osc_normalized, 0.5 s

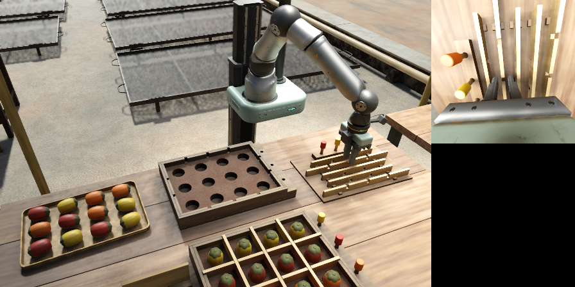R 583 71 45, 0 0 -100, 100 -4 0, 21. Base. Camera 1297 -694 802, -76 28 -59, 36 93 -1

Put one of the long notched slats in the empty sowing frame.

[0.001, 0.003, -0.098, 0.000, 0.000, 0.000, 0.61, 0.000, 0.000, 0.000]
